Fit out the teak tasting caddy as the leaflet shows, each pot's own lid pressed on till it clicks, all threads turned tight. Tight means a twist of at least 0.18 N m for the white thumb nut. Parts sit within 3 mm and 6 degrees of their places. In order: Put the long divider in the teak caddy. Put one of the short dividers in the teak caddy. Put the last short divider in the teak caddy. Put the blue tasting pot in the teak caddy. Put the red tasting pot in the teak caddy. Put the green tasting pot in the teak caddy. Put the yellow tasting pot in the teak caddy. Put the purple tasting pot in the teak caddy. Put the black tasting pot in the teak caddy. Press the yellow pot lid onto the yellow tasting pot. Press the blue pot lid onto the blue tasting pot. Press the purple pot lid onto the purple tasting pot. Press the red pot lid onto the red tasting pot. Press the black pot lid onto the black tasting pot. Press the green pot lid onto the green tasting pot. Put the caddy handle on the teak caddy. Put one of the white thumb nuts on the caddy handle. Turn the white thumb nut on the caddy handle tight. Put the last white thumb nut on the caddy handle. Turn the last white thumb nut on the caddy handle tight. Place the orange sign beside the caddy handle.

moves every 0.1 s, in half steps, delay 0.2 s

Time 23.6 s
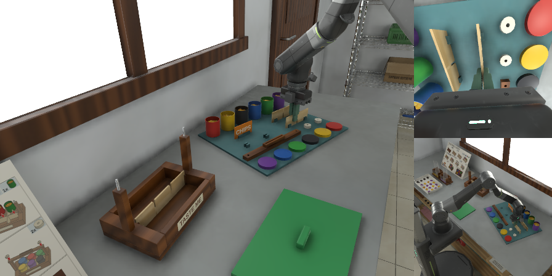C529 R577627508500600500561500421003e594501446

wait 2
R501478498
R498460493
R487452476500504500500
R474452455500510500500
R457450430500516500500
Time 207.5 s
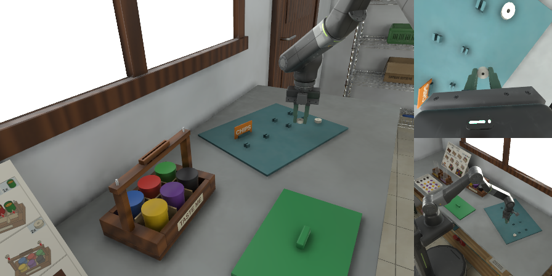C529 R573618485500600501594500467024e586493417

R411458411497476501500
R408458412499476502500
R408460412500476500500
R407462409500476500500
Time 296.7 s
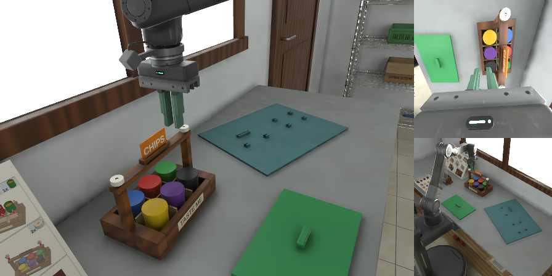C529 R477566384500600500412500547015e558473353

hold
hold
hold
hold
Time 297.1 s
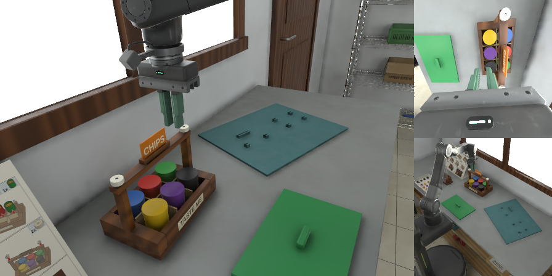C529 R477566384500600500412500547015e558473353

done
